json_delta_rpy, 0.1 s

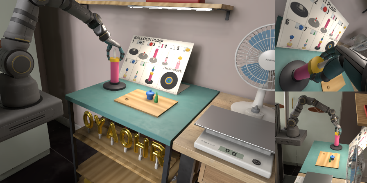R 546 -54 1048, -1 2 -100, 69 -72 -2, 48, tips 13 9 105, 18 69 105, 3 69 105. Base. Camera -267 -778 1300, 76 53 -38, 58 -81 5

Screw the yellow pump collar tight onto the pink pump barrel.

{"arm": {"rotation": {"roll": -0.1, "pitch": -0.1, "yaw": -11.7}, "grip": 0.41}}
